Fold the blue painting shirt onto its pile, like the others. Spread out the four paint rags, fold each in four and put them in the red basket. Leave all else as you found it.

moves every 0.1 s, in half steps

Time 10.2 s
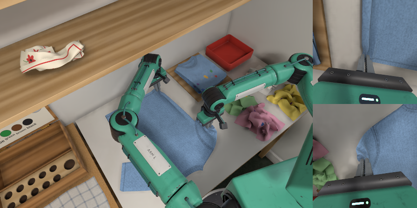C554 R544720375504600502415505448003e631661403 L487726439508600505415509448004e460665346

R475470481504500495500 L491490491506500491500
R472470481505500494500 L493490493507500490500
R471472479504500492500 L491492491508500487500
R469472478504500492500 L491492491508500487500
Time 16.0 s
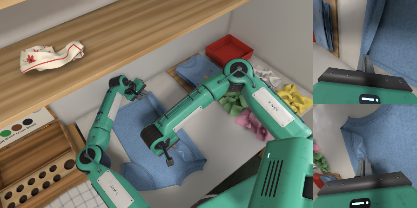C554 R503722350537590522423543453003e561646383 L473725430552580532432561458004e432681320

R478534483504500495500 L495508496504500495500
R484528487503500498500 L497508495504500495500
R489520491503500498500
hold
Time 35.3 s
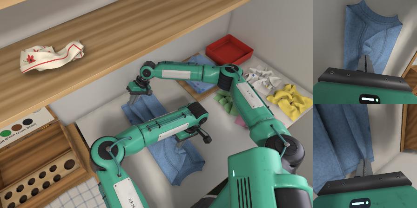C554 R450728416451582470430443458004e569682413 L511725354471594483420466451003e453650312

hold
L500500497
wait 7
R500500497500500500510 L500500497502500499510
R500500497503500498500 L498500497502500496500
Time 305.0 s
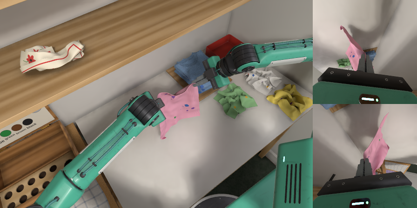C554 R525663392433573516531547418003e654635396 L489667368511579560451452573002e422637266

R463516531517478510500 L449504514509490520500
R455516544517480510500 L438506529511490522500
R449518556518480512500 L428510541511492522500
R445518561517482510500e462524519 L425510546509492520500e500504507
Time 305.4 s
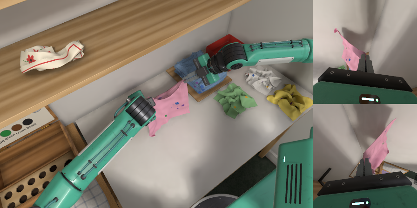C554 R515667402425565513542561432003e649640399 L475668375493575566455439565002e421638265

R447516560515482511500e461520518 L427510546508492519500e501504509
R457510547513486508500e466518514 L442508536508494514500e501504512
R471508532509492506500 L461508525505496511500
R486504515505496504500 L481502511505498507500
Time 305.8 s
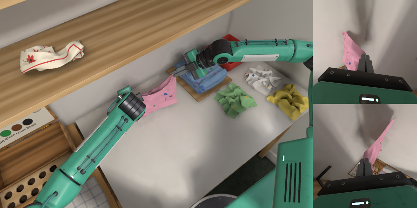C554 R506670413421560510545569443003e643644402 L462670383483570569459431560002e421639267

hold
hold
L502500499
hold
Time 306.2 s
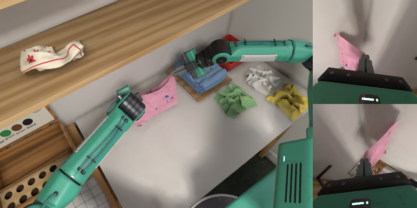C554 R505670413420559510545570444003e642644403 L461670383482569570460430559002e421639267

hold
hold
hold
hold
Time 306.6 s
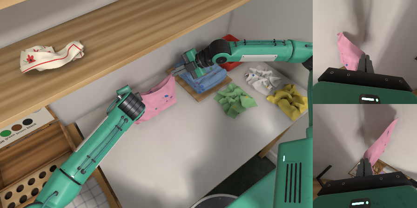C554 R505670414420560510545569444003e642644403 L461670384482569570460430559002e421639267

hold
hold
hold
hold
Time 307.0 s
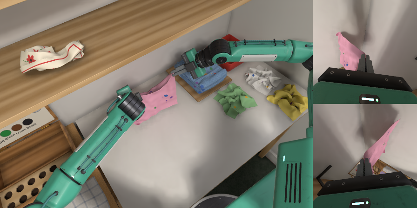C554 R505670414420560510545569444003e642644403 L461670384482569570460430559002e421639267

hold
hold
hold
hold
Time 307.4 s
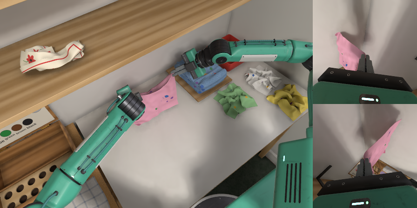C554 R505670414420560510545569444003e642644403 L461670384482569570460430559002e421639267

hold
hold
hold
hold
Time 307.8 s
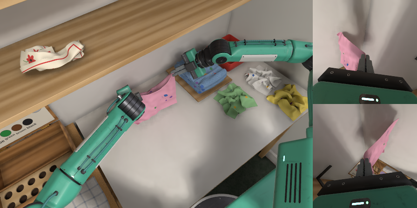C554 R505670414420560510545569444003e642644403 L461670384482569570460430559002e421639267

hold
hold
hold
hold
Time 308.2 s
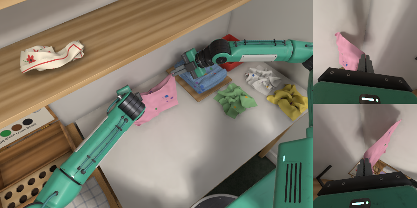C554 R505670414420560510545569444003e642644403 L461670384482569570460430559002e421639267

hold
hold
R508498487498500497500 L508498487496500498500
R515496477494502495500 L515496477494500495500
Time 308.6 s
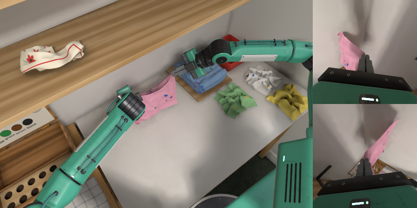C554 R505670413421560510545569443003e643644403 L462670383482570569460431560002e421639267

R525492463489502491500 L525492463489500491500
R533492452485502489500 L533490452485500489500
R538492446484502487500e515480490 L538488446482500488500
R540494442482504485500e516478488 L538490443481500487500e506480491
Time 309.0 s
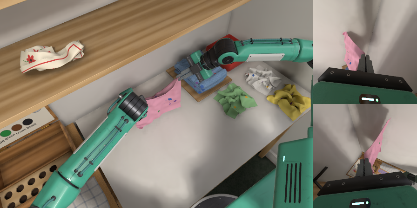C554 R512668404426567505549559436003e646641401 L468667374488578561455441566002e421637264

R541494440481504484500e513482491 L540492442481500487500e506480491
R541496440480504485500e513486491 L541494440478500486500e503484493
R540500442480502485500e514488492 L542498441478500486500e504488495
R540500442480502485500e514490492 L542500441480500485500e503490493
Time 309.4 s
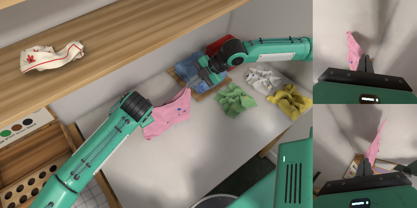C554 R519667393432574498551546427003e650638399 L475666363495586550450454573002e422633262

R542502438481502487500e514492492 L542502438481500487500
R544504434482502485500e514494492 L543502436481500487500
R548504432482500485500e517496493 L548504432481500487500
R550506428481500487500e519498492 L550506428481500487500
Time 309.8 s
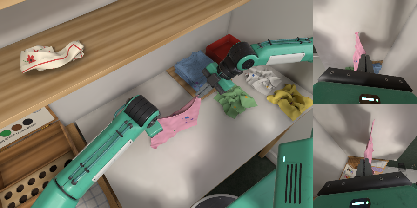C554 R530667378441580488554528421003e654637397 L485666348504593536446472579002e422632259

R550508425481500487500e519498492 L550508428481500487500
R548510432481498487500e517500493 L548510432481500487500
R538512446481498487500 L538510443480500485500
R526516460480500485500 L528516460480500485500
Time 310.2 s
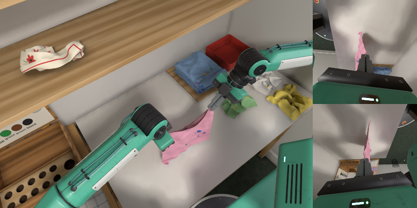C554 R539669364449582476556511418003e658637395 L495668334514596523444488582002e422631257

R512534482480500485500 L512534482481500487500
R498548501481500487500 L498550501481502487500
R489554515485504489500 L487556516483502490500
R481550525490508490500e476508512 L481552525487500492500
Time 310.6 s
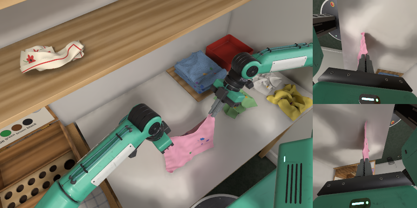C554 R539677364457583465555494417003e655641398 L495677334523597509444505583002e420637261

R475546535493508490500e472506512 L477546533491498494500
R472540540494510492500e468508513 L472542540494500495500e500520524
R471542542494512492500e465506513 L470542541492500496500
R473542541496512491500 L472542540493500497500
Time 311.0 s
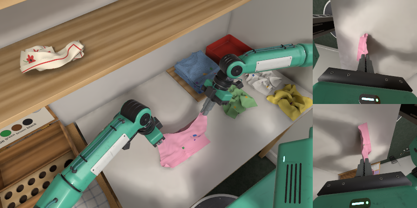C554 R534687372460584464549486414003e649643400 L489686342527596503444514582002e420642265

R473544538497512490500 L473542538496500498500
R472542537500512490500 L473544538496500498500
R472542537500512490500 L473544538494500499500
R473542538497512490500 L473544538494500499500
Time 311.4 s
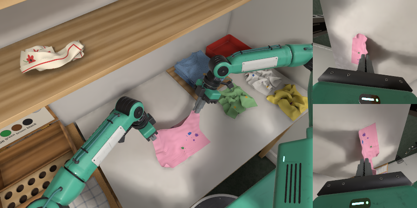C554 R528696381463587466540482410003e641644403 L484695351529596498445518581002e420648271

R474544540496512488500e458504510 L473542538496500498500e506516530
R473544538498514487500e454502508 L473544538496500498500e508516531
R472542537497514485500e451504507 L472544537494500499500e509518533
R473544538494514485500e447510508 L472544537494500499500e510522535
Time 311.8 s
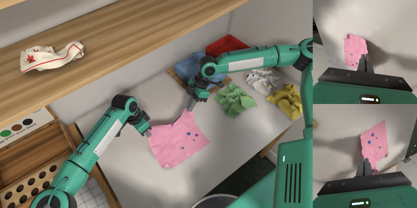C554 R522705389469589467529476407003e632646405 L478704359530595494445522581002e422652278

R472542540494514485500e446510506 L473542538e509520533
R473544538494514485500e443512506 L474544540497500500500e513520535
R473544538493514483500 L473544538497500500500
R473544538493514483500 L473544538496500501500
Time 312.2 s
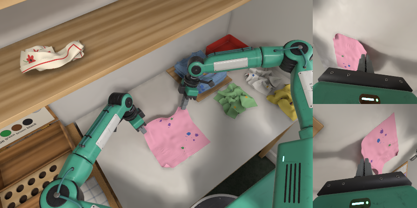C554 R516714398477591465516468407003e621649406 L472713368531595491446525580002e424657285

R473544538496512483500 L474544536
R475544537494512485500 L477542536497500502500
R475540535494510485500 L475540535
R478538531495508486500e441520496 L479538532497502502500
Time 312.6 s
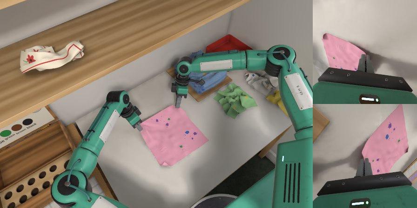C554 R510723406484591462504462408003e608654406 L466722377530595489445527579002e427662292

R483530524495508489500e448516495 L483530524
R490520517497506492500 L489522515
R497512507
R500504500 L498502501
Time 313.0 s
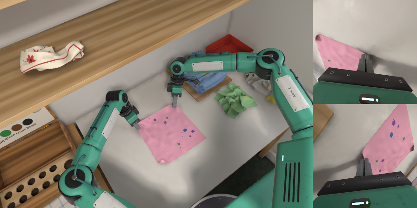C554 R507728410489591460498459409003e601656406 L463727380530595488446527580002e430664296

hold
L502500499
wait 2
R500500500
hold
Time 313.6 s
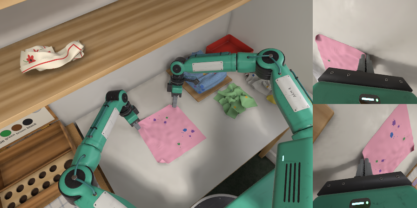C554 R507728411488591460498460408003e601656406 L463727381529595488446527580002e430664296

hold
hold
R503502500500502500510 L500502500500500500510
R502502503500502500520 L498502501500500500521
R503502510 L496502508
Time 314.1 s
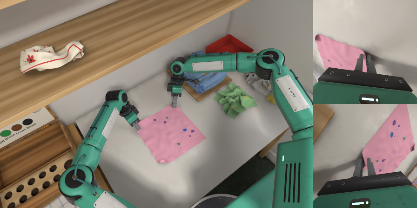C554 R507728411488591460497460409023e601656406 L463727381530595488446527580022e430665296

R501500519500500500512 L490500514500500500513
R500492532 L480492524e517492524
R503480539500498500504 L474482528500500500503
R504458527 L480458517
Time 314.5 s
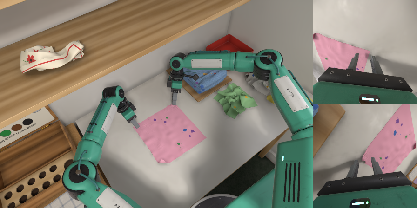C554 R507726418488591460498459409039e600657405 L459725386530595488446528580038e432663300

R505444507 L490444500501500502500
R507450495506494501500e504470495 L496446491504500502500
R509472491510488503500e500474497 L498462487507500503500
R510488490512482504500 L502476482507500503500
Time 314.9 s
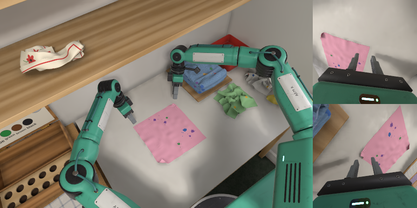C554 R508717418489592462501462408039e601651405 L457716385529595489446526580038e431659298

R514496488515478504500 L504482478510500503503
R519496482515476504500 L509484471511500505500
R522496475515476504500 L512484465511498505500
R525498470516476506500 L517486458510498503500e479484456
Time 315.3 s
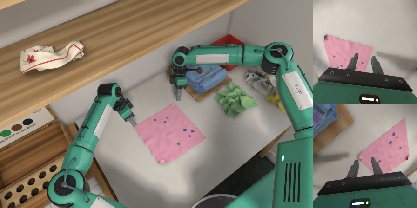C554 R512715415492595471519473406039e606648405 L459711379526597497445517581041e426656289

R527498466516476506500 L518490453510500503500
R531498461515476504500e532476497 L524490447510500503500
R533500457515476504500e532478497 L527492442511500505500
R537500452516476506500e537478496 L528492436511500505500
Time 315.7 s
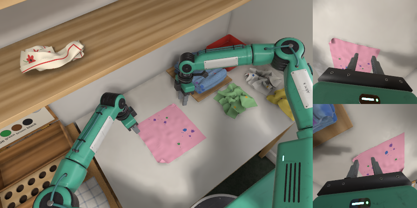C554 R518715407493598481537485408039e613643405 L463709369523597505444509582041e421654277

R540500450516476506500 L532496431510500503500
R541500447515478504500 L534498430510500503500
R537500449514480502500 L531498434510500503500e487496448
R532502458510484503500 L527498444506500501500e492492457
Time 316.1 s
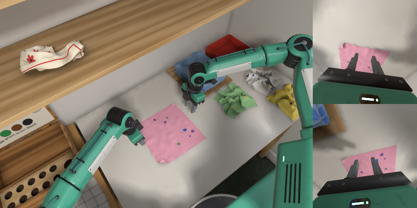C554 R526715396492599492552497415039e622639404 L470708354520597512444501583041e417653264

R522502469507488503500 L520500459503500500500
R514502485503494500500 L512502479
hold
L500502500500500500500
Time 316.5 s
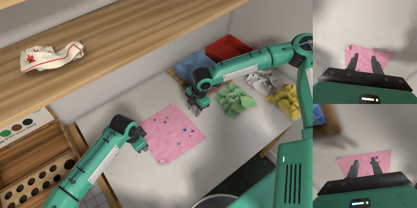C554 R529715392491599494557500418039e625639403 L472708349520597514444500583041e417653259

hold
R500502497 L503502498500502500496
R498504497502500499500 L512506499500504503500
R495510496 L521510505499510506493
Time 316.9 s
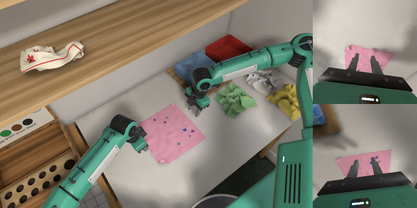C554 R529715392492599494557500418039e624639403 L473708349519597513445499583037e417653260

R492516496502500499500 L533518509497516507500
R492520496502500496500 L541524510497520510493
R491522494504500495500e470496499 L544528510495524511500
R489522495504500495500e470496499 L543528509496526512492
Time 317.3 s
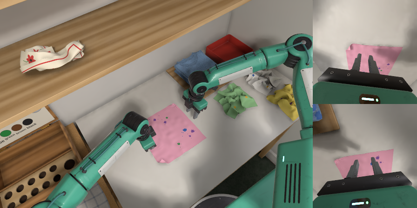C554 R527719391494600496557500418039e619639404 L481713351514599509457498590023e419653270

R489522495e473500500 L541530506496528512500
R492524496502500496500e474506501 L538530505496528512494
R495524496504500495500 L532528504496526512500
R495524496504500495500 L527528500496526512492
